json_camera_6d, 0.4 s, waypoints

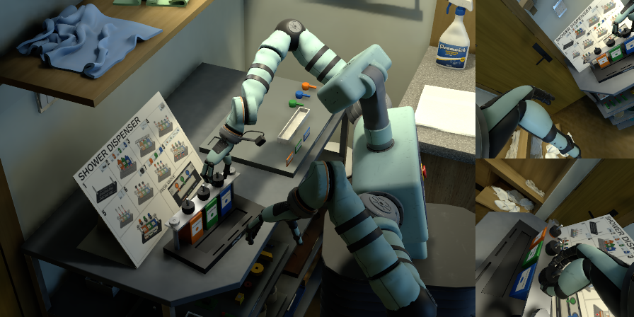R -52 54 1888, 2 79 62, -83 36 -43, 26, tips 13 21 104, 20 60 105, 5 61 105. L 78 167 1435, 2 79 61, 99 7 -13, 81, tips 13 10 103, 18 -89 104, 3 -90 105. Base. Camera 1329, -2 -79 -61
{"right": {"position": [-0.052, 0.054, 1.888], "rotation": [0.557, 0.503, -0.661, -0.830, 0.360, -0.425], "gripper": 0.026, "thumb": [0.013, 0.021, 0.104], "index": [0.020, 0.060, 0.105], "middle": [0.005, 0.061, 0.105]}, "left": {"position": [0.078, 0.167, 1.435], "rotation": [0.148, -0.610, 0.778, 0.989, 0.072, -0.131], "gripper": 0.081, "thumb": [0.013, 0.010, 0.103], "index": [0.018, -0.089, 0.104], "middle": [0.003, -0.090, 0.105]}, "base": [0.000, 0.000, 0.000]}

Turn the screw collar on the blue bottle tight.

{"right": {"position": [-0.053, 0.055, 1.888], "rotation": [-0.126, 0.617, -0.777, -0.992, -0.057, 0.115], "gripper": 0.011, "thumb": [0.013, 0.028, 0.102], "index": [0.020, 0.056, 0.104], "middle": [0.005, 0.057, 0.104]}, "left": {"position": [0.078, 0.168, 1.435], "rotation": [0.148, -0.610, 0.779, 0.989, 0.072, -0.131], "gripper": 0.081, "thumb": [0.013, 0.010, 0.103], "index": [0.018, -0.089, 0.104], "middle": [0.003, -0.090, 0.105]}, "base": [0.000, 0.000, 0.000]}
